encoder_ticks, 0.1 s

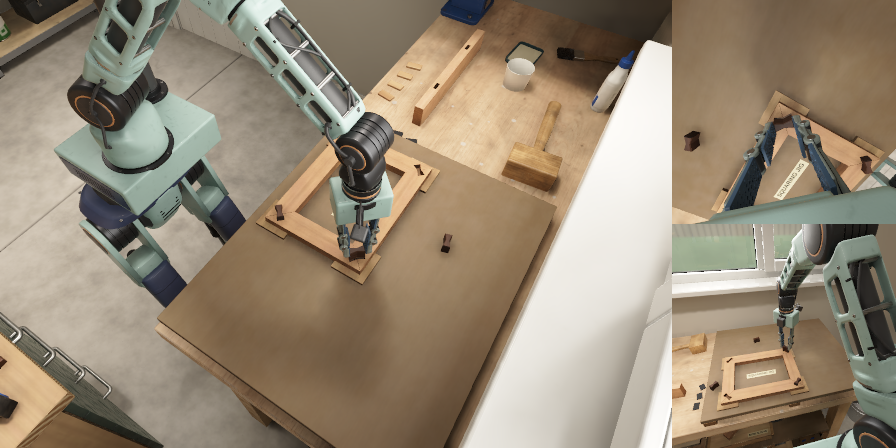R joints -19 33 -14 98 10 51 46, 535 73 109, 0 0 -100, -71 -71 0, 31. Torso joints 402. Base. Camera 754 -329 864, -31 46 -83, 83 55 0
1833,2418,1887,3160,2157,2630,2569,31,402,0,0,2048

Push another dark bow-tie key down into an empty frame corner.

1834,2423,1888,3162,2159,2622,2568,19,402,0,0,2048
